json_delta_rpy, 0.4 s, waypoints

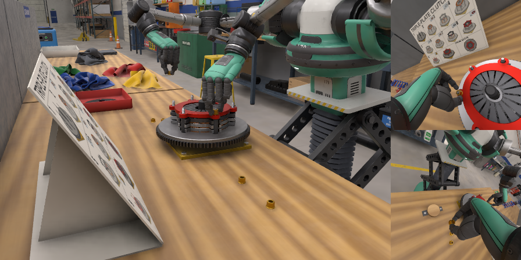R 450 -290 161, 0 1 -100, -64 76 1, 1, tips 16 35 124, 16 57 126, 7 45 63, -10 43 56, -22 42 50. L 449 83 119, 0 -2 -100, -90 -43 1, 8, tips 15 -30 124, 15 -64 126, 6 -43 74, -10 -40 66, -21 -39 59. Base. Camera 796 820 342, -35 -88 -32, -93 37 -1

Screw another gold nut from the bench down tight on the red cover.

{"right": {"position": {"x": 0.0, "y": 0.2, "z": -0.1}, "grip": 0.00, "thumb": {"thumb_x": 1.5, "thumb_y": 13.2, "thumb_z": -4.1}, "index": {"index_x": 2.2, "index_y": -13.8, "index_z": -5.0}, "middle": {"middle_x": -0.1, "middle_y": -0.5, "middle_z": 0.3}, "ring": {"ring_x": -0.1, "ring_y": 0.2, "ring_z": -0.1}, "little": {"little_x": 0.7, "little_y": -0.8, "little_z": 0.6}}, "left": {"position": {"x": -0.8, "y": -2.1, "z": -0.5}, "rotation": {"roll": 0.7, "pitch": 0.2, "yaw": 49.9}, "thumb": {"thumb_x": -0.3, "thumb_y": -0.3, "thumb_z": -0.1}, "index": {"index_x": 0.0, "index_y": 0.1, "index_z": -0.1}, "middle": {"middle_x": -0.4, "middle_y": -0.3, "middle_z": -0.5}, "ring": {"ring_x": -0.1, "ring_y": -0.7, "ring_z": -0.5}, "little": {"little_x": 0.3, "little_y": 0.0, "little_z": 0.1}}, "base": {"forward": 0.1, "left": 0.0, "turn_left": 0.0}}
